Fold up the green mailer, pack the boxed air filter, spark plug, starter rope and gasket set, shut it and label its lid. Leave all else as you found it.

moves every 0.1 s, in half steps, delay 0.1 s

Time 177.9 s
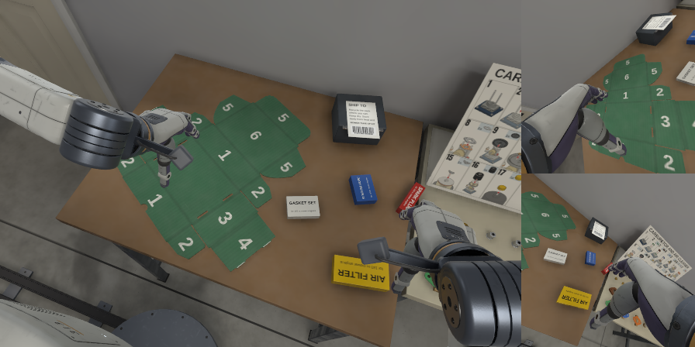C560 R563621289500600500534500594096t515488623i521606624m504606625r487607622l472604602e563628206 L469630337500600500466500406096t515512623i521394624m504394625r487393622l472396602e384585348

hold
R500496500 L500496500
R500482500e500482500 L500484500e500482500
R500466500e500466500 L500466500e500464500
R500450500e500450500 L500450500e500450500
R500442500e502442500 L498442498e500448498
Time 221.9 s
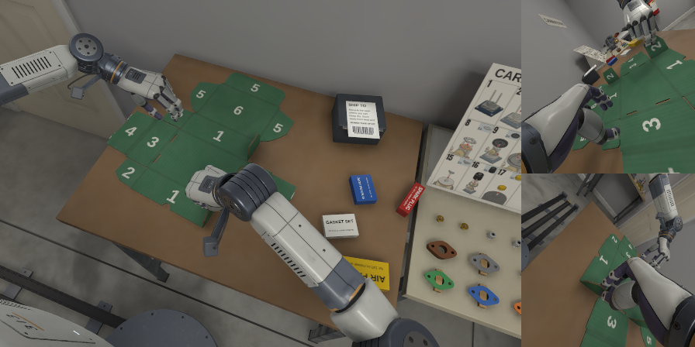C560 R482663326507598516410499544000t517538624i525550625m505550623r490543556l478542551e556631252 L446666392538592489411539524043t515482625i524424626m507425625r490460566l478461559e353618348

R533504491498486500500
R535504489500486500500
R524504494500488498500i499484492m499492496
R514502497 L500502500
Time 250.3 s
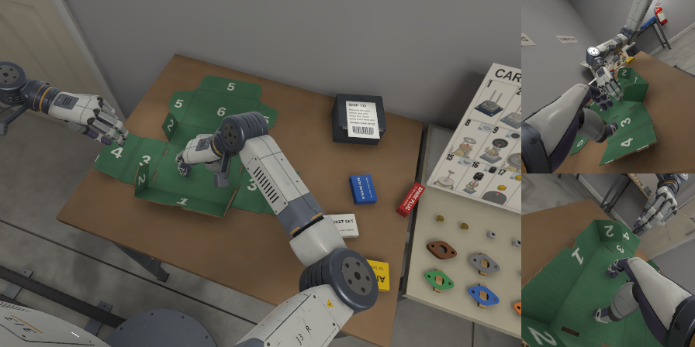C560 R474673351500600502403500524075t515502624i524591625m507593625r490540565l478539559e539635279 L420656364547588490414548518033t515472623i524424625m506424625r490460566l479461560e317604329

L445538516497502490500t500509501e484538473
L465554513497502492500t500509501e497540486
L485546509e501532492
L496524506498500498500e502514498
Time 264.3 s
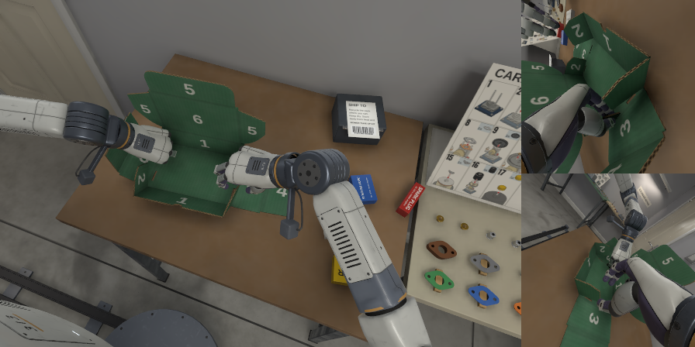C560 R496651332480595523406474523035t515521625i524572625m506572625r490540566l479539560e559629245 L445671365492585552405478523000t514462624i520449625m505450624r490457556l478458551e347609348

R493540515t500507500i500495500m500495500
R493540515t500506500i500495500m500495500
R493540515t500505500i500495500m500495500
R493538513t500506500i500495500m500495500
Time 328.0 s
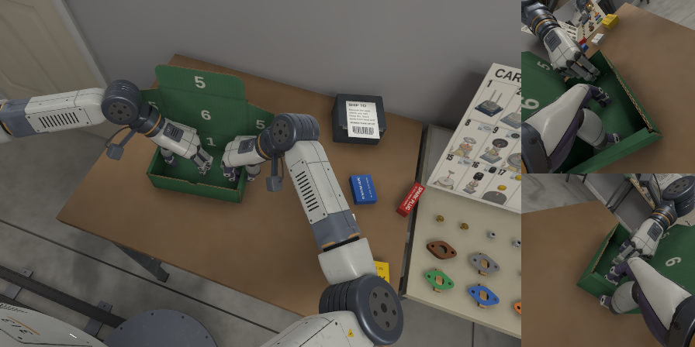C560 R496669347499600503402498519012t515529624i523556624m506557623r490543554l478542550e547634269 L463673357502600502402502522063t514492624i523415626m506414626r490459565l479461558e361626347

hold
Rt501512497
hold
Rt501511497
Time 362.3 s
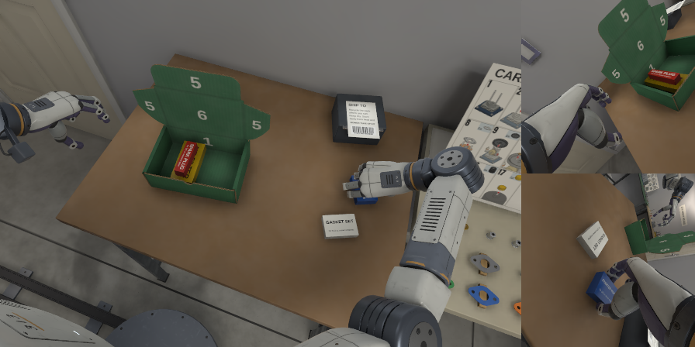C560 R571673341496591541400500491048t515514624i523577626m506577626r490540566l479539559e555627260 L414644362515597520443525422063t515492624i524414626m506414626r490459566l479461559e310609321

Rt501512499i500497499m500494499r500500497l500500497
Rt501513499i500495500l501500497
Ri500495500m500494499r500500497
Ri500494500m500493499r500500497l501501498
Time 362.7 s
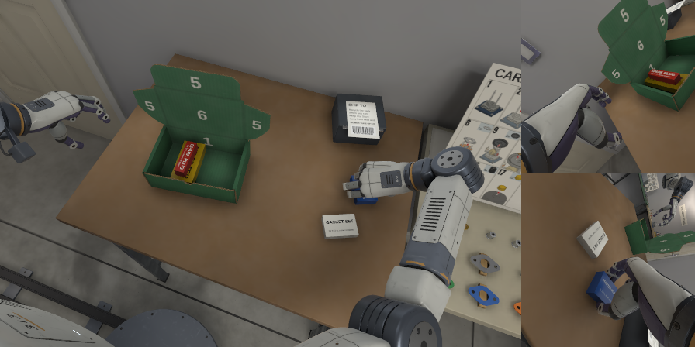C560 R571673341496591541400500491046t515516624i523577625m506576625r490540563l479539557e555627260 L414644362515597520443525422063t515492624i524414626m506414626r490459566l479461559e310609321

R488486501498502498500m500493498l501501498e507494487
R466456505498508498500r500500497l500500498e514494469
R437436509500512500500l500500498e515498459
R411440511502512500500r500501497l500500498e511506459
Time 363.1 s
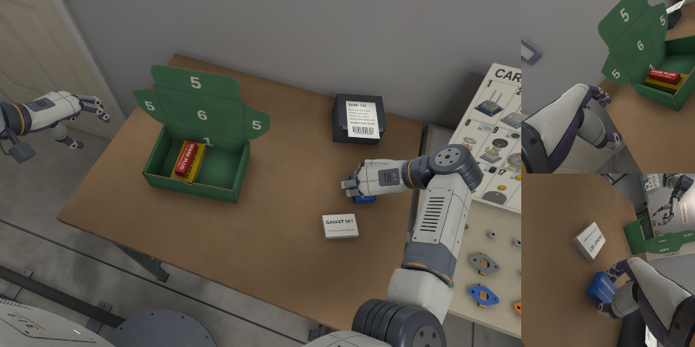C560 R568670342498592540400501493045t515516625i524576626m506576625r490540560l479540555e556626258 L414644362515597520443525422063t515492624i524414626m506414626r490459566l479461559e310609321

R393454515502510502500
R391464515500508502500m500494499l500501498
R387464517500508502500r499501498
R389462517500508500500
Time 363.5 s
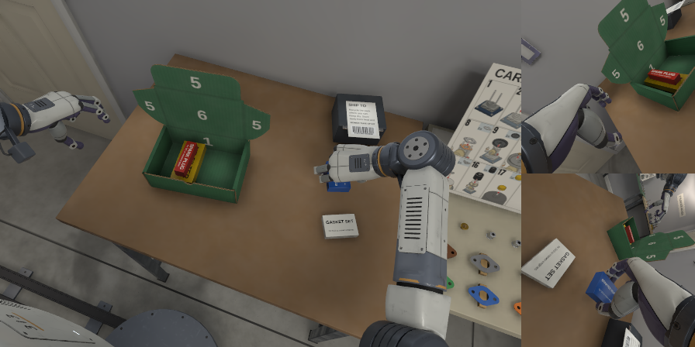C560 R550660344501591540400501500045t515516625i524576626m506576625r490541558l479540552e557628251 L414644362515597520443525422063t515492624i524414626m506414626r490459566l479461559e310609321

R389466517500510500500
R387470517500510502500i499495499r500502499l500501499
R385478517500510502500
R385484515500510502500e486510527
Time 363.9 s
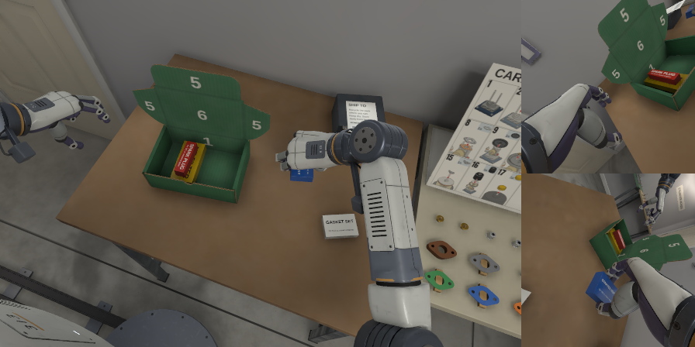C560 R528653347504592540400501507045t515516625i524576626m507576625r490542556l478541551e556630253 L414644362515597520443525422063t515492624i524414626m506414626r490459566l479461559e310609321

R383490515502510500500e483510533
R385492515502510500500
R383492517500508500500
R383494517500510502500
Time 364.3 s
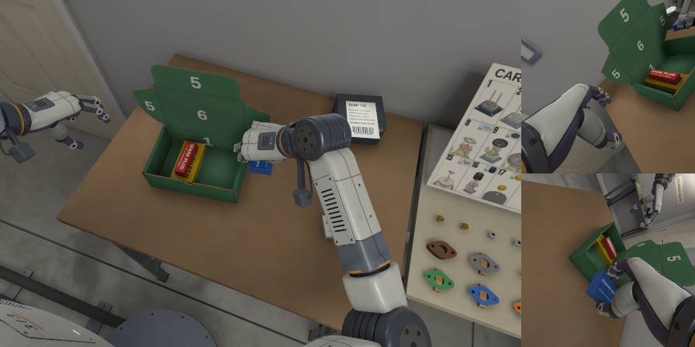C560 R503651351507591540401501514045t515516625i523576625m507576625r490543556l478542550e551633262 L414644362515597520443525422063t515492624i524414626m506414626r490459566l479461559e310609321

R393512517500508502500
R415544511500508500500
R442580507500506500500
R472604502
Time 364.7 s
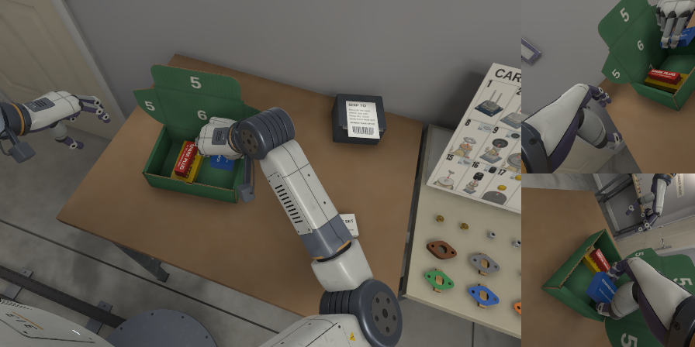C560 R484655353509592539402501520045t515516625i523576625m507576625r490543556l478542550e544638268 L414644362515597520443525422063t515492624i524414626m506414626r490459566l479461559e310609321

R494594500
R502560500
R502530500
R500518500
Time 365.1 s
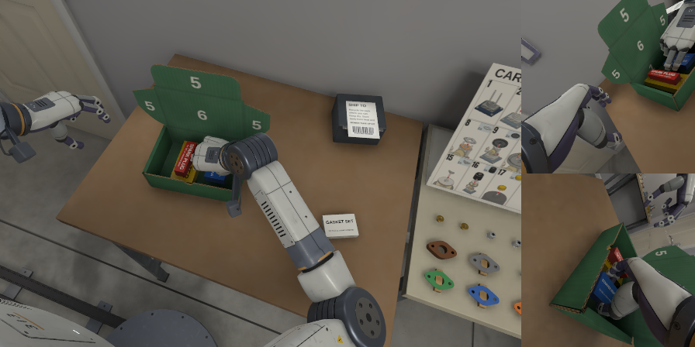C560 R482671354509591539402501521045t515516625i523576625m507576625r490543556l478542550e542644265 L414644362515597520443525422063t515492624i524414626m506414626r490459566l479461559e310609321

R500512500
R502508500
hold
hold
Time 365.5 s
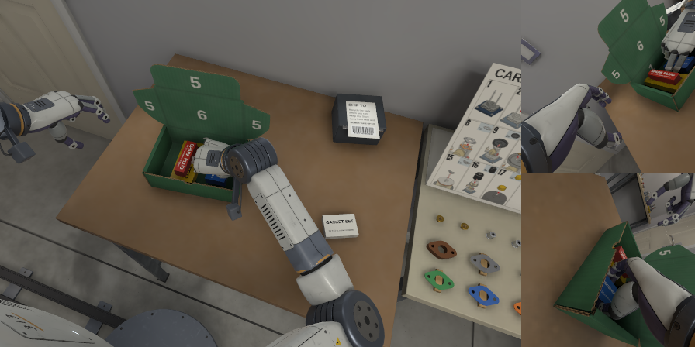C560 R482672354509591540402500520045t515516625i523576625m507576625r490543556l478542550e542644264 L414644362515597520443525422063t515492624i524414626m506414626r490459566l479461559e310609321

Rt501506499i500498500m500497499
Rt501500500i500499500m500499500
Rt500498500i500502500m500502500
Rt500496500i500505500m500504500
Rt500491500i500512500m500512500r500499502l500499501
R500506500t500489500i501516500m500515500r500496504l501498505
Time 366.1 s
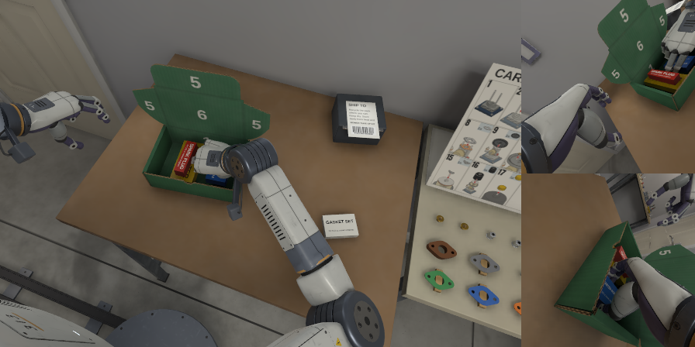C560 R482672354508591540402500521051t515512624i522578625m506578625r490543556l478542550e542644264 L414644362515597520443525422063t515492624i524414626m506414626r490459566l479461559e310609321

Rt500492500i502517500r500499505l500499504
Rt501494500i502514500m500504500r500499503l501498504
Rt500495499i502510499m500499500r500501504l501499504
Ri502506499l501499504
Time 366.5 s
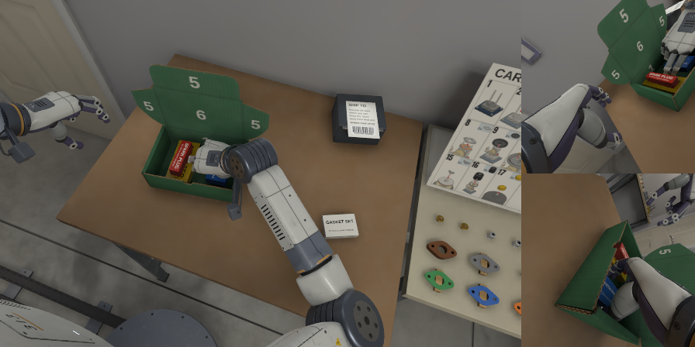C560 R482672354508591540402500521071t515505625i523592625m507591625r490541560l478540555e542644264 L414644362515597520443525422063t515492624i524414626m506414626r490459566l479461559e310609321

Rt500501500i501499500r500499505
Rt500508500i500493501m500497499r500499501l500501500
R502488500t500511500i500491501m500496499r500500497l500500497
R502456500t500498500i501494501m500501500r500500501l500500501
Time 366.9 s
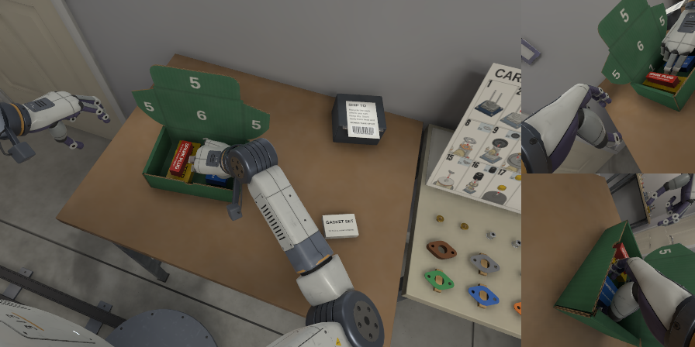C560 R482672354508591540402500521070t515506625i523595625m506588625r490540565l479539559e542644264 L414644362515597520443525422063t515492624i524414626m506414626r490459566l479461559e310609321

R502426500
R500412500i500501500r500500502l500500502
R513420493498510500500r500500501l500500501
R541432483496524504500
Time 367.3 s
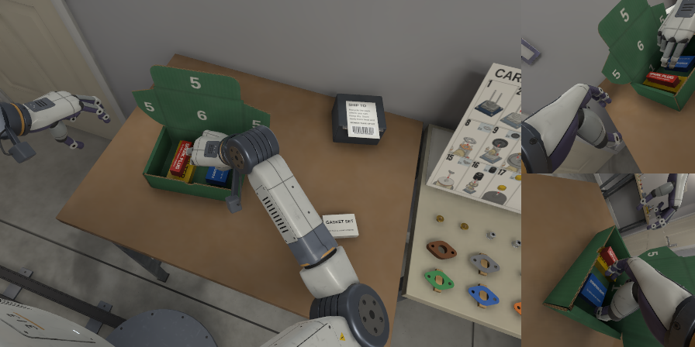C560 R482659354509591540402501521069t515505625i524589626m507589625r490540565l478539559e544639268 L414644362515597520443525422063t515492624i524414626m506414626r490459566l479461559e310609321

R568446471494538506500
R578450468495542508500
R580458466494542506500
R578470466492542507500
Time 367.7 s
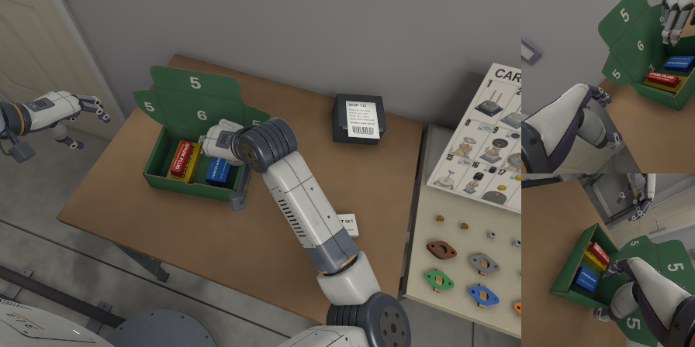C560 R493649349513593535409498540070t515505625i524589626m507589625r490540566l478539560e550635262 L414644362515597520443525422063t515492624i524414626m506414626r490459566l479461559e310609321

R579488464492542507500
R581504461493542509500
R583518459495542508500
R585524459494544506500
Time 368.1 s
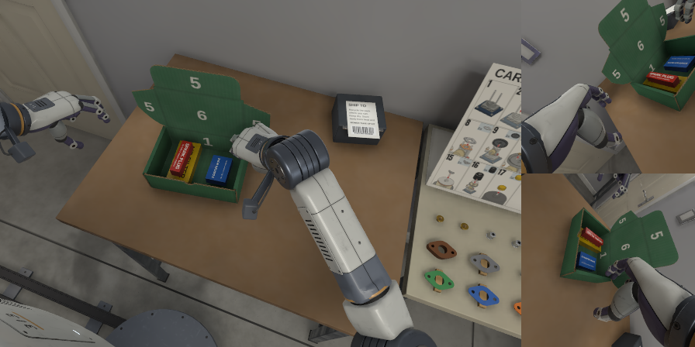C560 R508646342517595526423496564070t515505625i524589626m506589625r490540566l478539560e556631249 L414644362515597520443525422063t515492624i524414626m506414626r490459566l479461559e310609321

R585528459494544506500
R583528459492542507500
R583528459492542507500
R583526459492542507500
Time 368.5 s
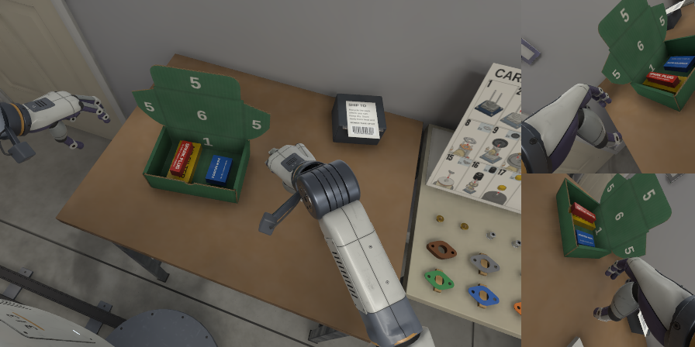C560 R525651333519597517446496584070t515505625i524589626m506589625r490540566l478539560e560627233 L414644362515597520443525422063t515492624i524414626m506414626r490459566l479461559e310609321

R585528459494542506500
R585528459494542506500
R585528459494542506500
R585526459492542507500
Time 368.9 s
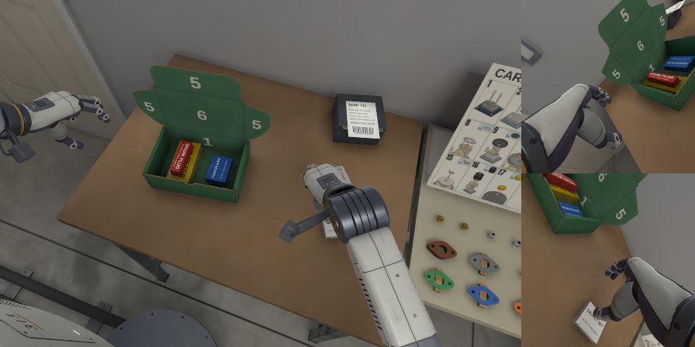C560 R541657325517598508472497596070t515505625i524589626m506589625r490540566l478539560e562620220 L414644362515597520443525422063t515492624i524414626m506414626r490459566l479461559e310609321

R570522466494534506500
R537512483
R510504495
hold
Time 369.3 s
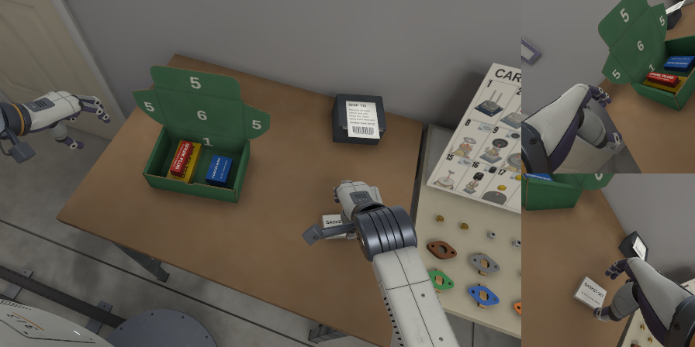C560 R554661319514599501493500600070t515505625i524589626m506589625r490540566l478539560e563612213 L414644362515597520443525422063t515492624i524414626m506414626r490459566l479461559e310609321

hold
R498526498500502500500t500504500i500496500m500495500
R498552496
R498568496t500504500i500496500m500495500
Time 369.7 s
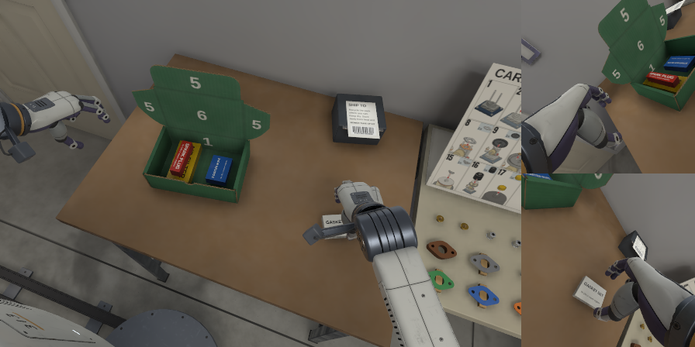C560 R554663318514599501494500600066t515506625i523587626m506587625r490540566l478539560e563613213 L414644362515597520443525422063t515492624i524414626m506414626r490459566l479461559e310609321

R500562498t500504500i500496500m500495500
R498540498i500496500m500495500
Rt500504500i500496500m500495500
R500502500t500504500i500495500m500495500
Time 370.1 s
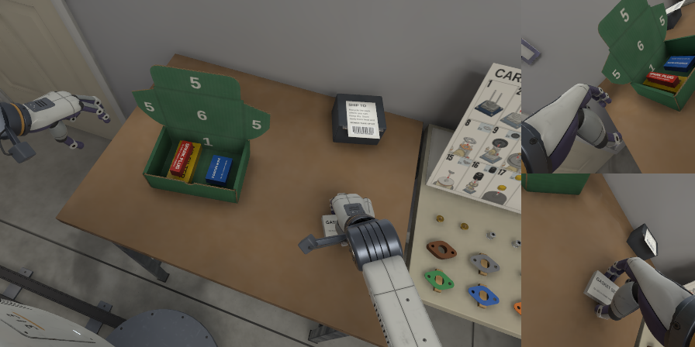C560 R554673318514599501494500600056t515511625i523582626m506581625r490540566l478539560e562616213 L414644362515597520443525422063t515492624i524414626m506414626r490459566l479461559e310609321

Rt500504500m500495500
Rt500504500i500495500m500495500
Rt500499500i500495500m500500499
Ri500495500m500501500
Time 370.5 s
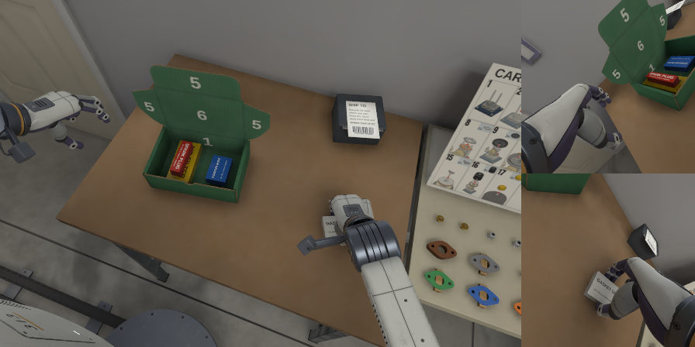C560 R553673318514599501494499600050t515513625i523579626m506577626r490540566l478539560e562617213 L414644362515597520443525422063t515492624i524414626m506414626r490459566l479461559e310609321

Ri500494500
hold
Rt500503500i500498500m500499500
Rt500508499i500497499m500496499r500500499l501500499
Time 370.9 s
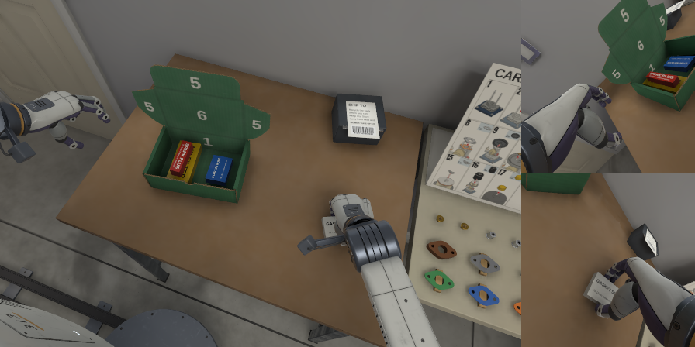C560 R553673318514599501494499600051t515511625i524576626m506578626r490540566l478539560e562617213 L414644362515597520443525422063t515492624i524414626m506414626r490459566l479461559e310609321

R498490500498492500500t501513499i500495499m500495499r500500497l501500497
R492468503498478500500t501513499i500494499m500495499
R475448514498464500500i499492499m500494499r500500497l501500497
R448446526500460500500t501512499r500500497l501500497
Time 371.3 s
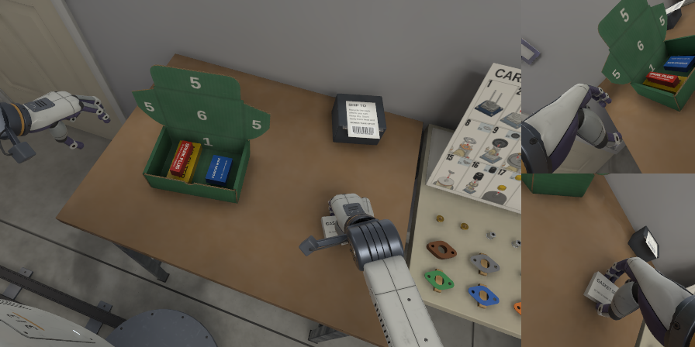C560 R553671318514599501488500599047t515514624i524576626m507577625r490540563l479539557e562615213 L414644362515597520443525422063t515492624i524414626m506414626r490459566l479461559e310609321

R425452538500458500500
R413460543500458500500r500500497l500500498
R411460545500458500500r500500497l500500498
R409462545500458500500
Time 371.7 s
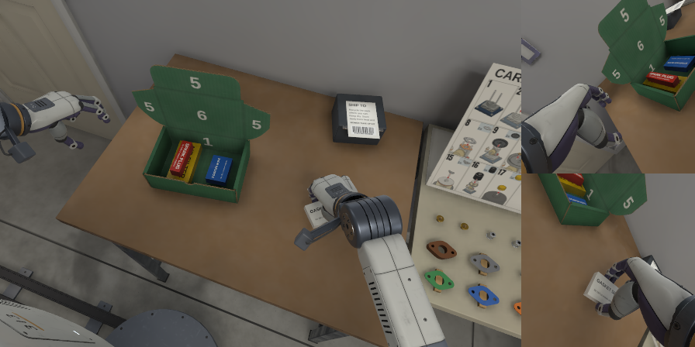C560 R538661326513599505459501591047t515514625i523575626m507576625r490540560l479539554e562623225 L414644362515597520443525422063t515492624i524414626m506414626r490459566l479461559e310609321

R409462547500458500500
R409466547500458500500r499501498l500501499
R411472545498460502500
R411480545500460502500
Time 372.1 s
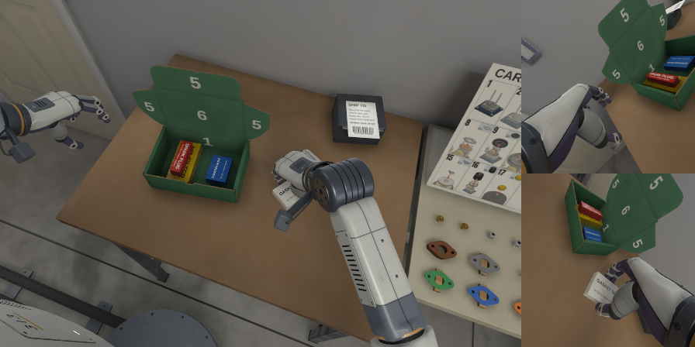C560 R521654335511599509435501576047t515514625i523575626m507576625r490540557l479540552e558630242 L414644362515597520443525422063t515492624i524414626m506414626r490459566l479461559e310609321

R409488545500458502500r500502499l500501499
R411496545500458500500
R409498547500460500500
R409500547500460500500
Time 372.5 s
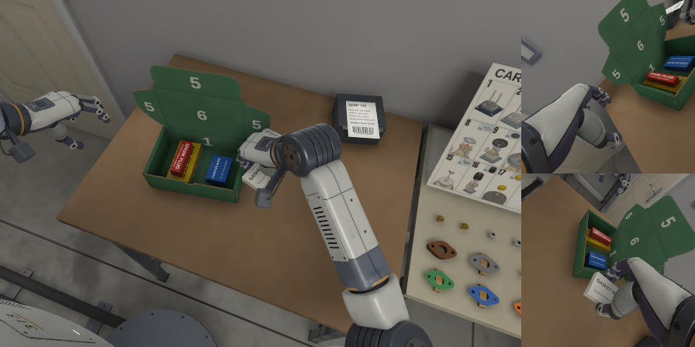C560 R506652342508599511419500558047t515514625i523575626m507576625r490542556l478541551e553633256 L414644362515597520443525422063t515492624i524414626m506414626r490459566l479461559e310609321

R411504545500460500500
R413508545500458500500
R429532536500464500500
R452570524500472502500
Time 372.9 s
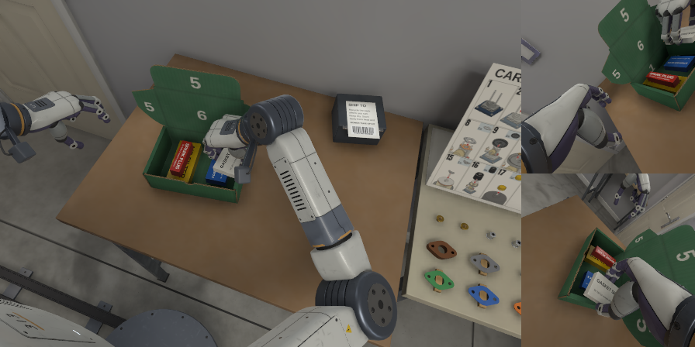C560 R486653352505599513405501530047t515514625i523575626m507576625r490542556l478541551e541635276 L414644362515597520443525422063t515492624i524414626m506414626r490459566l479461559e310609321

R477584510500482502500 L500500500
R494560502
R500530502
R500518500
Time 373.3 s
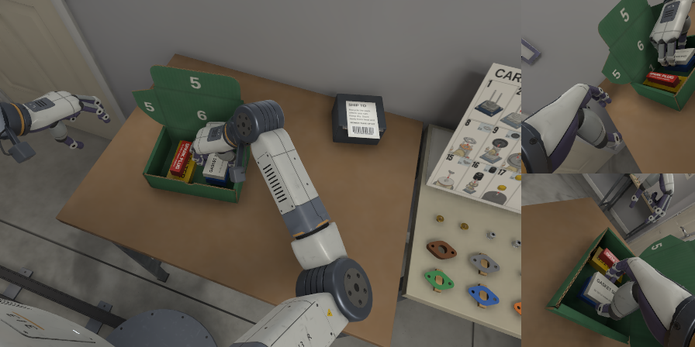C560 R482665354503599513402500520047t515514625i523575626m507576625r490542556l478541551e538640276 L414644362515597520443525422063t515492624i524414626m506414626r490459566l479461559e310609321

R500514500
hold
hold
R502504500500500498500t501509499i500495499m500496499l500501500
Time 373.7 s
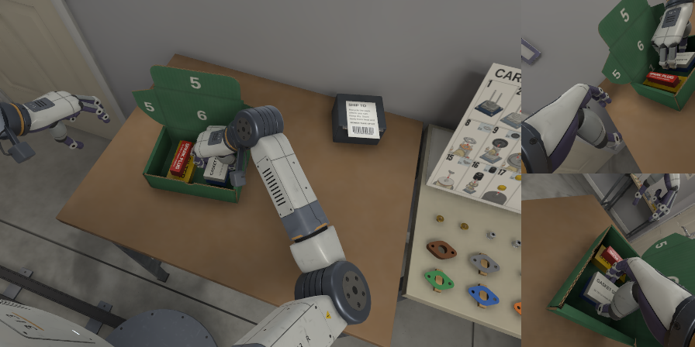C560 R482667354503599514402500520047t515514625i523575626m507576625r490542556l478541551e538640276 L414644362515597520443525422063t515492624i524414626m506414626r490459566l479461559e310609321

Rt500503500i500498500m500499500l500501500
Rt500499500i500501500m500501500l500499500
Rt500497500i500503500m500503500l500499500
Rt500495500i500505500m500505500
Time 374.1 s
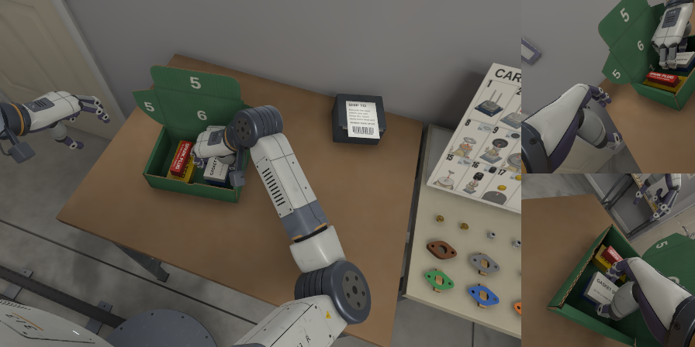C560 R482667354503599514402501520050t515512625i524577626m507577625r490542556l478541551e538640276 L414644362515597520443525422063t515492624i524414626m506414626r490459566l479461559e310609321

Rt500495500i500508500m500508500r500499502l500500503
Rt500499500i500506500m500505500r500498506l501499503
Ri500503500r500500505l501499506
Rr500499503
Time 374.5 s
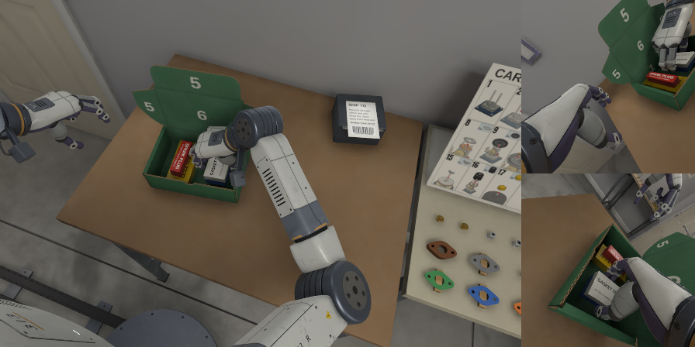C560 R482668354504599513402501520061t515508625i524584626m507584625r490541560l478540554e538640276 L414644362515597520443525422063t515492624i524414626m506414626r490459566l479461559e310609321

Rr500500502l501499504
R500496500r500500502
R500476500r500500502l500500502
R500456500r500500502l500500501
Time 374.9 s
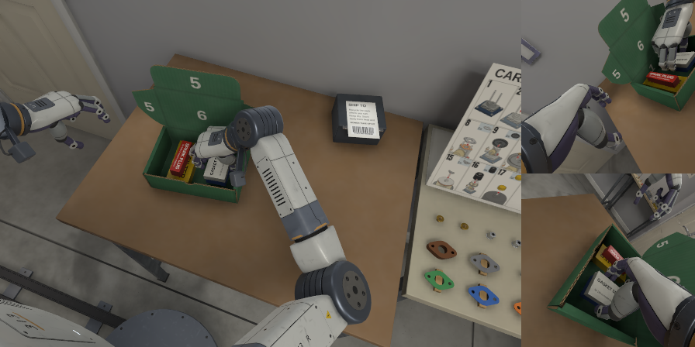C560 R482667354503599513402501520060t515509625i524584626m507584625r490541563l479539559e538640276 L414644362515597520443525422063t515492624i524414626m506414626r490459566l479461559e310609321

R498442500r500500502
R498444500r500500502
R498462500r500499501
hold
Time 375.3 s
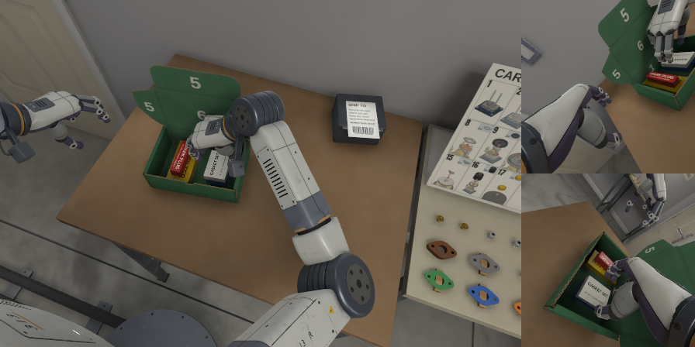C560 R482656354504599514402501520060t515509625i524584626m507584625r490541566l479539559e539636279 L414644362515597520443525422063t515492624i524414626m506414626r490459566l479461559e310609321

hold
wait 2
R500496496496514506500t500505500i500495500m500494500 L525504532493494491500t500493501i500503500m500506500
R499494490493528513500t500511500i500489500m500488500 L549510564486486479500t500487501i500510500m500512500
R501494488491536517500t500511500i500488500m500488500 L565514585482482473500t500488500m500512499e558538552
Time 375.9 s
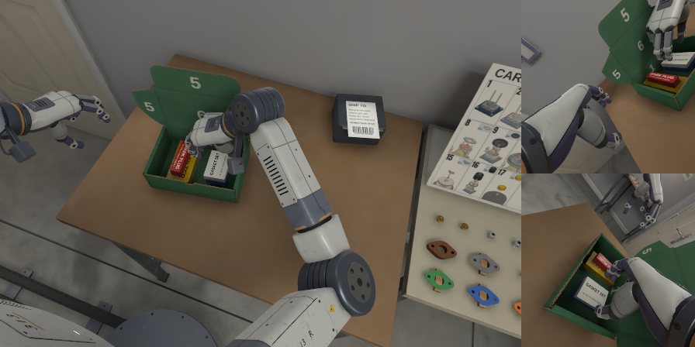C560 R481655354502599512403499525054t515512625i524582626m507581625r490540566l479539559e539637277 L417644365519597518445525420057t515489625i524416626m506418626r490459566l479461559e314612324

R501496486491538517500t500511500i500488500m500488500 L564514579480480474500t500490500i500511500m500511500
R499492484491538517500t500510500i500494500m500495500 L557512564482480473500t500497500m500505500
R499492484493538517500t500503500i500494500m500495500 L549514540482480473500t500497500i500507499m500503500
R499492486493538517500t500504500e514510469 L542514521482480471500t500498499m500502499
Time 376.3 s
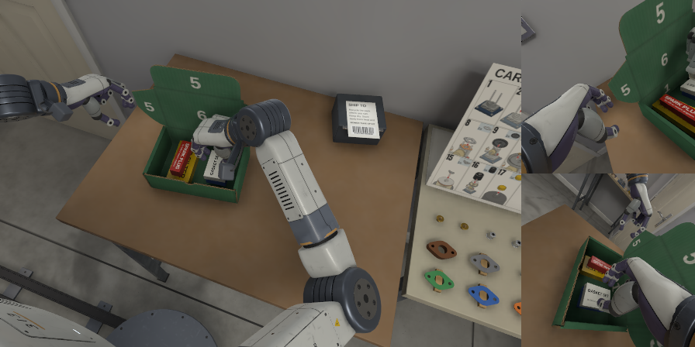C560 R481654351493600507413491549028t515525625i524569626m507568625r490540566l479539559e541640271 L429647379534594509461523411034t515478625i524428626m506430625r490459566l479461559e324619332

R501494486491538517500t500503499i500497499m500497499e516508469 L537514505482480471500t500492498i500506499m500505499r500500499l500499499
R499494484491536517500t501509498i499495499m499496499r500501498l500501498 L530514494482482473500t500498500i500501500m500501500r500501500l500499500
R499494484491538517500t500501500i500499500m499500500r500500501l501500500 L527516490482482475500t500494499i500503499m500503499r500500499l500500499
R499496484491536517500i500501500r500500501l500500501 L517508493489488483500t500503501i500498501m500498501r500500501l500500501
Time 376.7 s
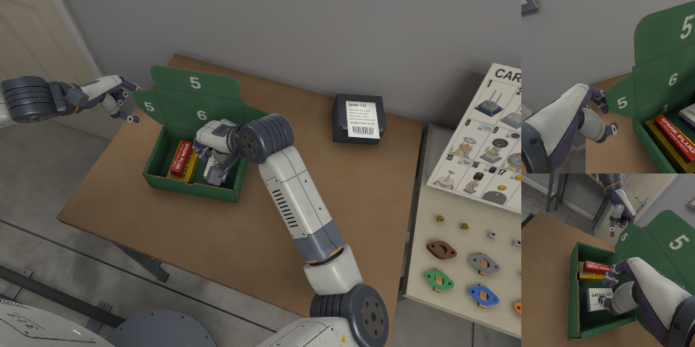C560 R481653348483599504430485569018t516531624i523563625m506564625r490540565l479539558e544642265 L437649380550587503476517404025t515473624i524433625m506433625r490460565l479460559e327625332

R499498484491538517500
R499500484491538515500i500501500m501500500 Li500498501
R499500484491538515500 Lm500499500
R499500484491538517500
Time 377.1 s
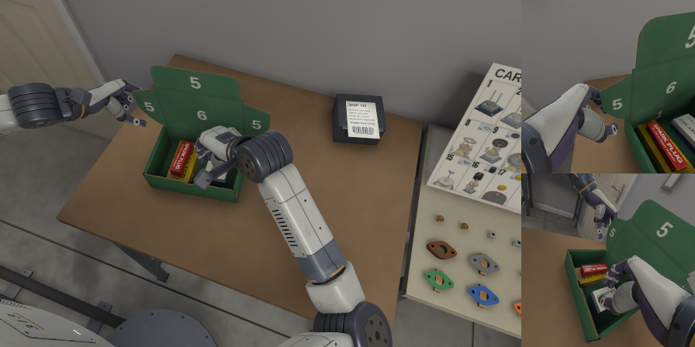C560 R480653345475597504448483584022t515528625i524565625m506565625r490540566l478539560e545644260 L439650379554584502481514403029t515475624i524431626m506431626r490460566l478461560e328626332

R499502484493536517500
R499502484493536517500
R499504484491538517500
R499504484491538517500
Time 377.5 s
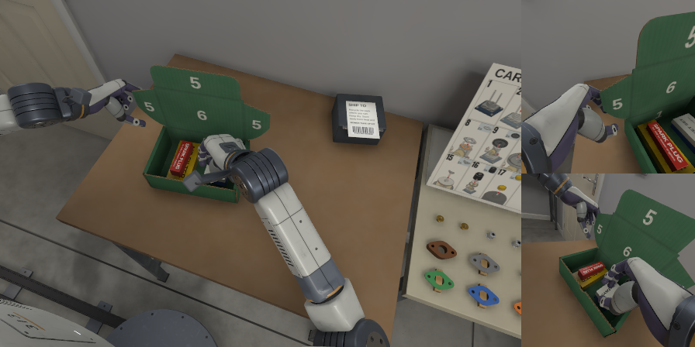C560 R480653342466594506472484595022t515528625i524565625m507565625r490540566l478539560e545647254 L438650379554584502481514403029t515475625i524431626m506431625r490460566l478461560e328626332

R499506484491538515500
R497506484491538515500
R497506484491538517500
R497506482491536517500
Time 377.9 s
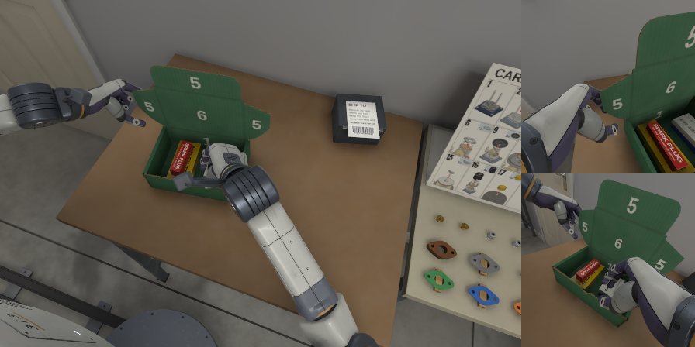C560 R479653339458590511499488599022t515528625i524565625m507565625r490540566l478539560e542651249 L438650379554584502481514403029t515475625i524431626m506431625r490460566l478461560e328626332

R499506484491534515500
R499504490495524510500
R500502496
hold
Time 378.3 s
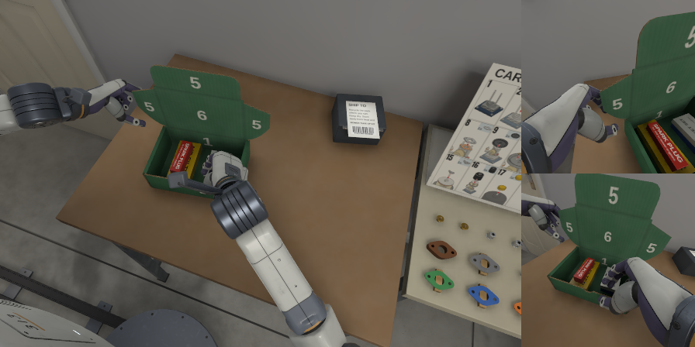C560 R478654337452586516522494597022t515528625i524565625m507565625r490540566l478539560e539656246 L438650379554584502481514403029t515475625i524431626m506431625r490460566l478461560e328626332

hold
R500510500t500506500i500496500m500495500
R500522500
R500530498t500506500i500495500m500495500
